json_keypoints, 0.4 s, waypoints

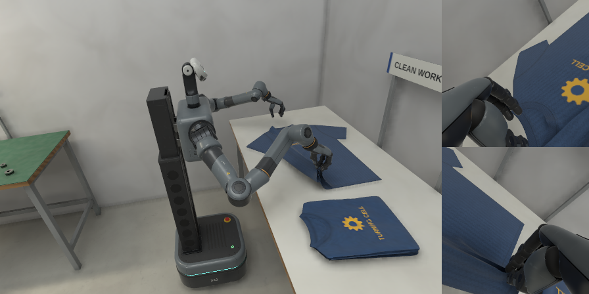R 574 -304 929, -1 1 -100, 100 2 -1, 0, tips 15 38 123, 24 50 125, 6 51 124, -13 48 121. L 566 306 922, 3 0 -100, -100 -1 -3, 36, tips 14 -20 124, 26 -71 126, 6 -73 127, -15 -72 123. Base. Camera 88 -1243 1655, 5 86 -51, 99 -12 -11
{"right": {"points": [574.4, -304.9, 1048.8, 563.8, -304.2, 928.9, 583.8, -303.9, 928.7], "thumb": [15.2, 38.3, 123.1], "index": [23.7, 49.9, 124.7], "middle": [5.6, 51.1, 124.4], "ring": [-12.6, 47.6, 120.6]}, "left": {"points": [562.8, 305.7, 1042.4, 538.4, 305.9, 921.6, 594.6, 306.2, 923.3], "thumb": [14.2, -19.6, 123.8], "index": [25.7, -71.3, 126.3], "middle": [5.6, -73.4, 126.8], "ring": [-14.8, -71.8, 122.5]}, "base": [0.0, 0.0, 0.000]}

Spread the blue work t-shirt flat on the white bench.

{"right": {"points": [575.0, -304.6, 1048.5, 563.8, -303.9, 928.6, 583.8, -303.6, 928.4], "thumb": [21.4, 72.4, 104.9], "index": [21.7, 28.9, 113.8], "middle": [5.6, 41.6, 118.6], "ring": [-12.6, 47.8, 120.9]}, "left": {"points": [555.5, 300.1, 1021.0, 519.7, 300.1, 899.6, 599.7, 300.6, 902.4], "thumb": [15.3, -8.0, 123.6], "index": [27.3, -84.9, 125.6], "middle": [5.6, -84.7, 124.6], "ring": [-15.5, -83.7, 120.9]}, "base": [0.1, 0.0, -0.001]}
